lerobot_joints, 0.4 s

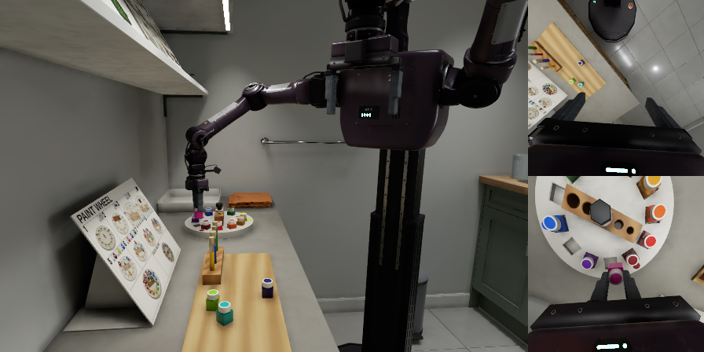R joints 82 93 -118 71 -55 12 87, 275 -663 106, 0 1 -100, 26 97 1, 25. L joints 141 16 -122 90 -75 48 156, 490 82 486, 0 0 -100, 0 100 0, 110. Torso joints 857. Base. Camera 1091 334 470, -77 -62 -18, -63 78 1
{"right_j1.pos": 81.6, "right_j2.pos": 92.8, "right_j3.pos": -118.5, "right_j4.pos": 71.0, "right_j5.pos": -54.8, "right_j6.pos": 12.2, "right_j7.pos": 86.9, "right_grip.pos": 23, "left_j1.pos": 140.8, "left_j2.pos": 15.6, "left_j3.pos": -122.5, "left_j4.pos": 90.2, "left_j5.pos": -75.5, "left_j6.pos": 48.1, "left_j7.pos": 156.5, "left_grip.pos": 100, "t1.pos": 856.9, "forward.pos": 0.0, "left.pos": 0.0, "turn_left.pos": 0.0}

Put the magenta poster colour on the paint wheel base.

{"right_j1.pos": 76.9, "right_j2.pos": 88.5, "right_j3.pos": -122.2, "right_j4.pos": 66.0, "right_j5.pos": -46.8, "right_j6.pos": 16.6, "right_j7.pos": 89.3, "right_grip.pos": 0, "left_j1.pos": 140.9, "left_j2.pos": 15.9, "left_j3.pos": -122.4, "left_j4.pos": 90.5, "left_j5.pos": -75.5, "left_j6.pos": 48.1, "left_j7.pos": 156.6, "left_grip.pos": 100, "t1.pos": 857.0, "forward.pos": 0.0, "left.pos": 0.0, "turn_left.pos": 0.0}
